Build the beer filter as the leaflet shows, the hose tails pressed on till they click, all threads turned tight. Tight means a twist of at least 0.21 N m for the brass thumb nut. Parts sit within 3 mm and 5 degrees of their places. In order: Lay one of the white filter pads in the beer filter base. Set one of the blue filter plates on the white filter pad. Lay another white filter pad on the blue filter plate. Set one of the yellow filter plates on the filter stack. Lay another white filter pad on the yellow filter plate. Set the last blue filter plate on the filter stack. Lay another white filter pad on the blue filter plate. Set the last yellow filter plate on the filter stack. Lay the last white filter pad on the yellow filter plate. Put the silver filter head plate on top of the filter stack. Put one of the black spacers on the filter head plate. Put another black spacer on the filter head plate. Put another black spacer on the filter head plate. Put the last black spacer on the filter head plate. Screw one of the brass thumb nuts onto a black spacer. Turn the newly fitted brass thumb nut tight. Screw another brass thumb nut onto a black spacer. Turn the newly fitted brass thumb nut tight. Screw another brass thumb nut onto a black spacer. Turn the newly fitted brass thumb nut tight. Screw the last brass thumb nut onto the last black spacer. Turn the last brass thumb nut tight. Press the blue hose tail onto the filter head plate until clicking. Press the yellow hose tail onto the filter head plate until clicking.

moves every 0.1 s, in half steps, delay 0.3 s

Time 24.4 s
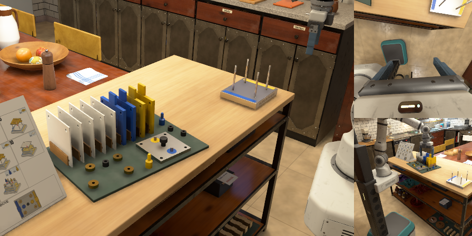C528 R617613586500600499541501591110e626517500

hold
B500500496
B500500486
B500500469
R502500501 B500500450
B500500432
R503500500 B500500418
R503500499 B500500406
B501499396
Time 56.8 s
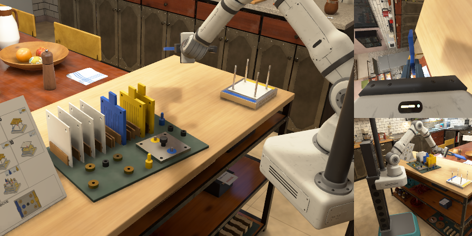C528 R511642650482535592509594466010e568550555

R613512498515536498500
R618512497517538496500
R619512495517538496500
R620516491518536495500
R618520490516534494500
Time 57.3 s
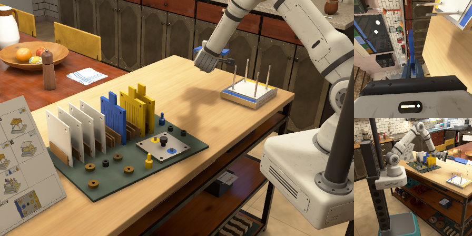C528 R542645651515521597498598479010e568553559

R606528489513532491500
R587534489510526492500
R553536491506516494500
R524534496504508498500
R506520499
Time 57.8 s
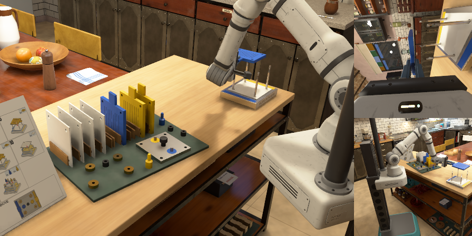C528 R570650649544507590499600493010e570559567

R500508500
hold
hold
R500500500501500498500
R503502499502500497500
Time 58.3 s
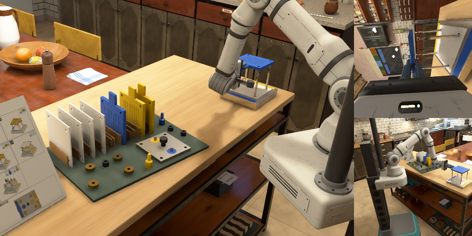C528 R575656648549505587500600495010e568565571

R506504499
R504508500
R503508499
R500510500
R500508500
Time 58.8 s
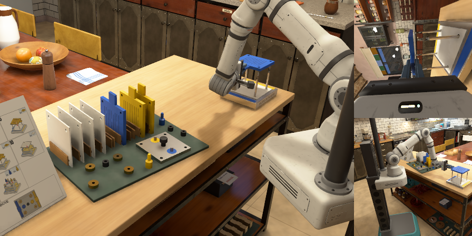C528 R576657648549504587501600495010e568566572

R500508500
hold
R501500498
hold
hold
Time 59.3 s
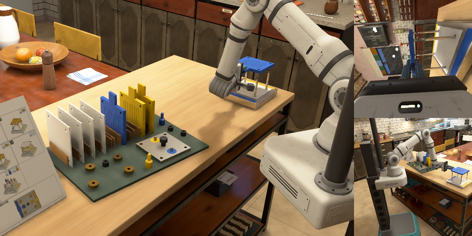C528 R576659648549504587501600495010e568568573

hold
R500510500
R502522501501500498500
R501542503
R501558503
R502568501499500502500
R503568499497500505500
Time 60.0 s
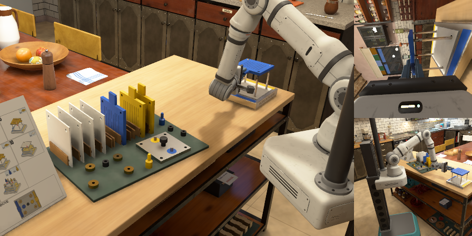C528 R576662648549503587502600495010e567570574

R503558499496500507500
R502546501497500505500
R502534501498500503500
R502524501
R503514499
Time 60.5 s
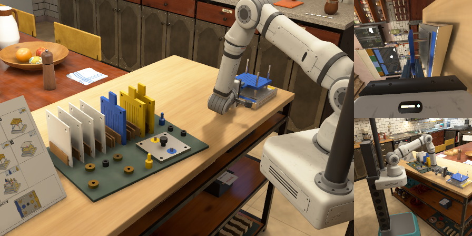C528 R576678648549507587498600493010e564582577

R502504501500500500500
hold
hold
hold
R500498500500500500510
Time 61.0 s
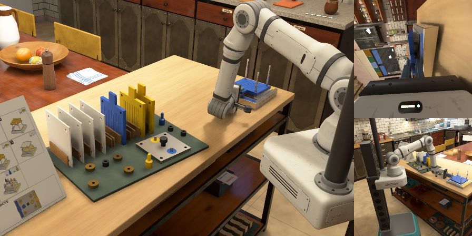C528 R576683648548509587497600492010e563587579

R500498500500500500505
hold
hold
R497498493
R490496482
R479494465500500500509
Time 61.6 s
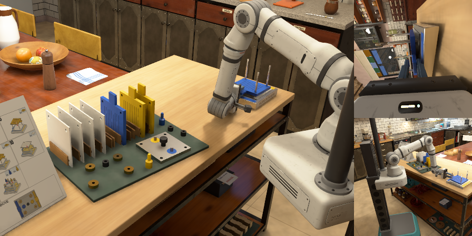C528 R576683648548509587497600492015e563586578

R468492446499498497500
R453484437496494491500
R437470436491488480500
R425460443488484474500
R423456449489480469500
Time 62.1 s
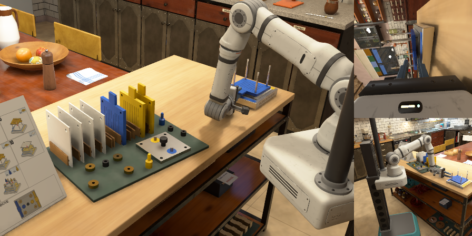C528 R572681640548508588498600491024e560585575

R423456453490478467500
R425456454490478467500
R424456456492478469500
R425458454492478469500
R425460454492478469500
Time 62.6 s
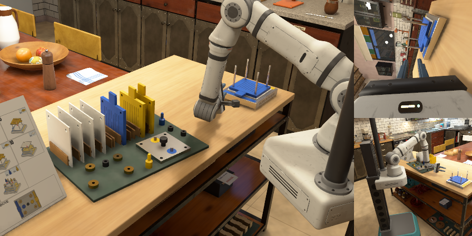C528 R553671627535507594524596484024e551577560

R425462450492478469500
R426464448493476470500
R426466448493476470500
R429468448493476470500
R430470446493476470500
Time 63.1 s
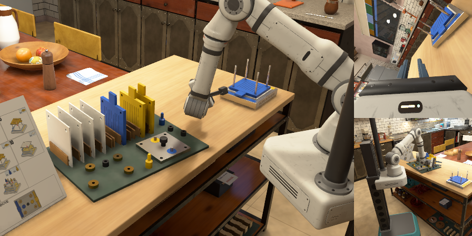C528 R534661615518507598553584485024e547568546

R431472442493476470500
R432476440493476470500
R433478438493474470500
R433480438493474470500
R434482436495474471500
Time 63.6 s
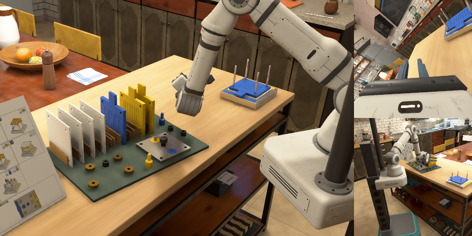C528 R516654601499510599575566494024e546560533

R436484433495474471500
R439488432495474471500
R440490431495474471500
R441492432494472472500
R443494430496470473500
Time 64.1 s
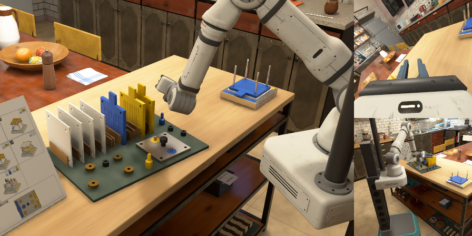C528 R501650586483517597588546508024e547553521

R444496428494470475500
R446500428494470475500
R447502426494470475500
R452504427494468475500
R453508425493468477500
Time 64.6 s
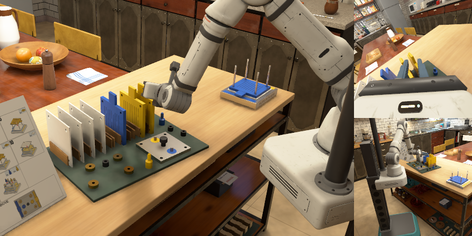C528 R484648567463529588592523531024e550548512

R455510426493468477500
R458512428494468480500
R461512430493468481500
R469512440494474484500
R479508458496482488500
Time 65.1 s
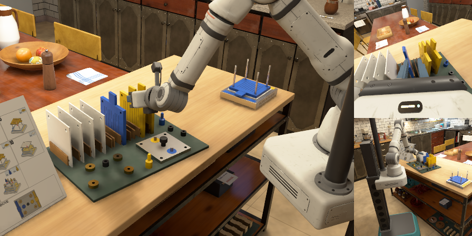C528 R472650548449542575584506554024e552545505

R488506478497490493500
R495502492
R499500497500498500500
hold
hold
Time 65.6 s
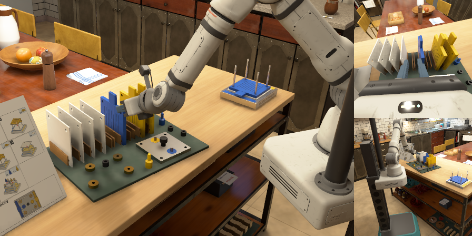C528 R467652537442551563574500568024e553544502

hold
R492510497
R483522494
R467544484
R456558479501500498500
R452562486
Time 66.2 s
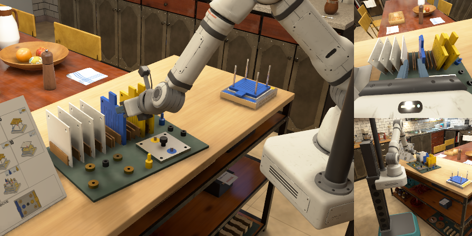C528 R466653537441551563573500568024e553545502

R452554500
R459542519
R466534528
R472526529
R479518522
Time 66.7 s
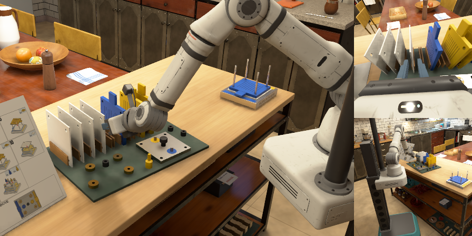C528 R455667534442551564574499568024e542558500

R487508513
hold
hold
R501498498500500500476
hold
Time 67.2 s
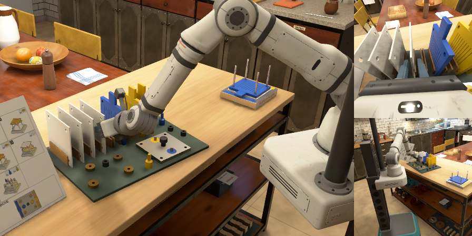C528 R449672540442551564573499568024e538565503

hold
hold
hold
hold
hold
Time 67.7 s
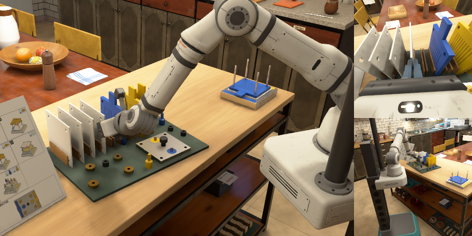C528 R449672540442551564573499568004e538565503

hold
R500486500
R500468500
R502446501
R503430502
R508420505500500504500
R515414510499498509500
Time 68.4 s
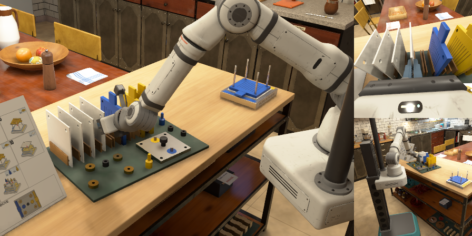C528 R449668540442551564573499568003e539563503

R528408520498496518500
R540402530497496524500
R552404541496496526500
R560412548494496527500
R566426556493498526500
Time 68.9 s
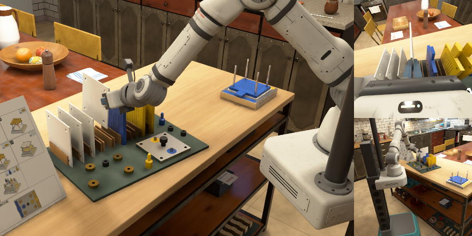C528 R453647542437546562572506569003e549549505

R572440562492498523500
R579462569493500519500
R583482574491500518500
R585496575489500514500
R585504575487498513500
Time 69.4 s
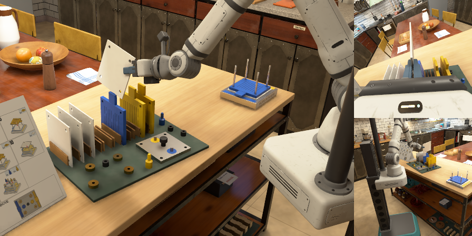C528 R469628556426535557566525570003e567533512

R585508575485498512500
R585512575484498514500
R583514574483498513500
R584514573483498513500
R586514574481498511500
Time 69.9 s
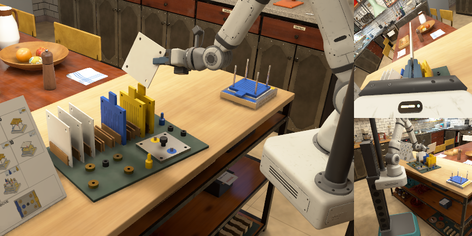C528 R489627573422532553562540568003e579527523

R586514574481498511500
R586514574479498510500
R584514573479496510500
R585516571478496512500
R585516571480496513500
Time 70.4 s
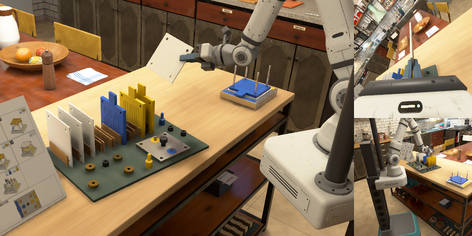C528 R512631593417531546555558560003e588527538

R585516571480496513500
R586516569480494513500
R588516570477494514500
R588516570477494514500
R587514568480492513500
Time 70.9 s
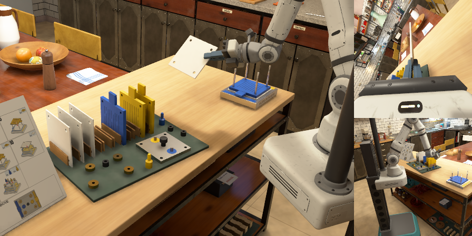C528 R534635611412529537545574549003e600531554

R588514566480492513500
R588516566480492513500
R588518566479494515500
R588518566479494515500
R590518567477494514500
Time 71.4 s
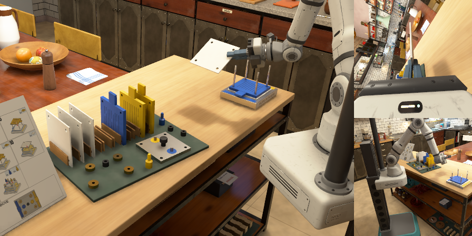C528 R554638627407525527534586537003e615539570

R591518565478496512500
R590520564477498514500
R591522562477498514500
R589528561477498514500
R582534554481498511500
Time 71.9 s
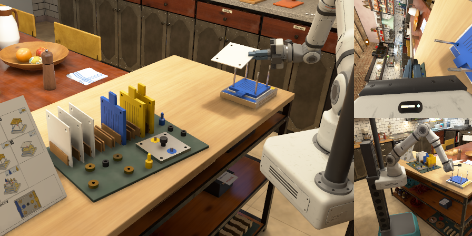C528 R579644645403517517520596519003e630553583

R566540545482500510500
R539538527
R517534511494500501500
R503520502
hold
